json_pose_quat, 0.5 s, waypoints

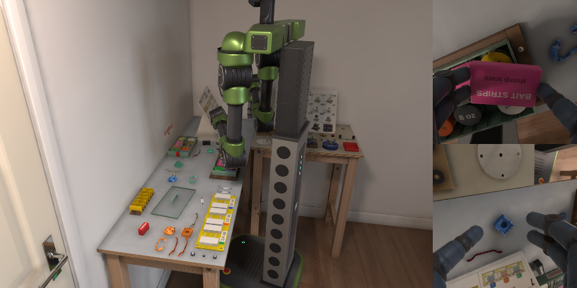R 253 -473 156, -9 34 -94, -24 91 35, 48, tips 0 -33 145, 12 32 146, -12 32 147. L 271 -117 77, 0 0 -100, -23 -97 0, 71, tips 0 44 145, 12 -44 147, -12 -44 147. Base. Camera -421 1431 893, 40 -81 -42, -90 -43 -1
{"right": {"position": [0.253, -0.473, 0.156], "rotation": [0.022, 0.128, -0.976, -0.175], "gripper": 0.048, "thumb": [0.000, -0.033, 0.145], "index": [0.012, 0.032, 0.146], "middle": [-0.012, 0.032, 0.147]}, "left": {"position": [0.271, -0.117, 0.077], "rotation": [0.002, 0.994, -0.114, -0.001], "gripper": 0.071, "thumb": [0.000, 0.044, 0.145], "index": [0.012, -0.044, 0.147], "middle": [-0.012, -0.044, 0.147]}, "base": [0.000, 0.000, 0.000]}

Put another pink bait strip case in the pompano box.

{"right": {"rotation": [0.022, 0.128, -0.976, -0.174]}, "left": {"position": [0.259, -0.040, 0.065], "rotation": [0.001, 0.992, 0.124, 0.000], "gripper": 0.056, "thumb": [0.000, 0.033, 0.144], "index": [0.012, -0.035, 0.147], "middle": [-0.012, -0.034, 0.146]}}
